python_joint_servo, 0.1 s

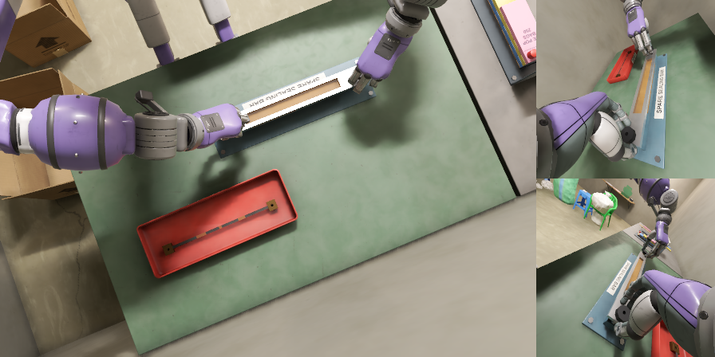R joints 133 38 -111 110 115 -42 -34, 443 -14 67, 0 -1 -100, -3 100 -1, 33, tips 15 23 124, 23 71 125, 6 71 125, -10 40 66. L joints 141 86 -118 114 107 -51 -32, 443 307 68, 0 1 -100, -62 79 1, 33, tips 15 -23 124, 24 -71 125, 6 -71 125, -10 -40 66. Torso joints 380. Base. Camera 649 -2 933, -8 4 -100, 38 92 1
right.servo_j([2.318, 0.666, -1.945, 1.913, 2.011, -0.726, -0.597])
right.gripper.move(0.033)
right.move_thumb(0.015, 0.023, 0.124)
right.move_index(0.023, 0.071, 0.125)
right.move_middle(0.006, 0.071, 0.125)
right.move_ring(-0.010, 0.040, 0.066)
left.servo_j([2.466, 1.505, -2.054, 1.987, 1.868, -0.887, -0.557])
left.gripper.move(0.033)
left.move_thumb(0.015, -0.023, 0.124)
left.move_index(0.024, -0.071, 0.125)
left.move_middle(0.006, -0.071, 0.125)
left.move_ring(-0.010, -0.040, 0.066)
torso.move(0.380)
base.move(0.000, 0.000, 0.000)

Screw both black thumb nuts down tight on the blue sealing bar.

right.servo_j([2.208, 0.590, -1.804, 1.726, 2.207, -1.028, -1.094])
right.move_thumb(0.015, 0.022, 0.124)
right.move_index(0.023, 0.070, 0.126)
right.move_ring(-0.010, 0.041, 0.065)
left.servo_j([2.468, 1.569, -2.034, 2.153, 1.458, -0.855, 0.101])
left.move_index(0.023, -0.070, 0.125)
torso.move(0.378)
